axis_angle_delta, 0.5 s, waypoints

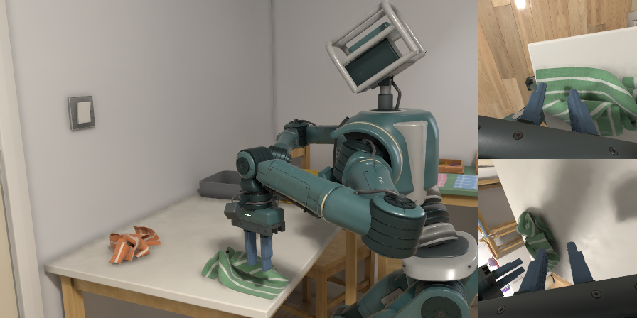R 320 190 851, 1 73 -68, -1 -68 -73, 29. L 209 421 849, -1 0 -100, 93 -38 -1, 32. Base. Camera -162 1244 1237, 44 -88 -19, -90 -44 -4

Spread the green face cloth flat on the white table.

right position: -0.7 5.7 -3.0; rotation: 0.99 -0.10 0.06 3.0
left position: -1.9 0.3 -4.0; rotation: 0.11 -0.04 0.99 1.7
base: 0.0 0.0 0.0
